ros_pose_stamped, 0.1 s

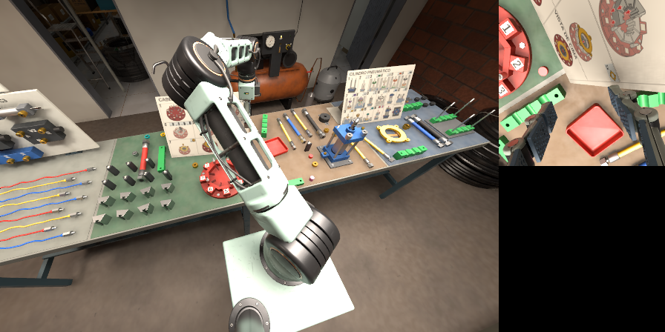R 600 -37 198, -1 0 -100, 96 -29 -1, 70. Base. Camera -10 116 704, 56 -15 -82, -26 -97 0
pose: {position: {x: 0.6000, y: -0.0369, z: 0.1979}, orientation: {x: -0.804, y: -0.594, z: 0.003, w: 0.005}}
gripper: {position: 0.0704}
base: {forward: 0.0000, left: 0.0000, turn_left: 0.000}

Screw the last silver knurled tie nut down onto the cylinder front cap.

pose: {position: {x: 0.6001, y: -0.0366, z: 0.1979}, orientation: {x: -0.804, y: -0.594, z: 0.003, w: 0.005}}
base: {forward: 0.0000, left: 0.0117, turn_left: 0.000}
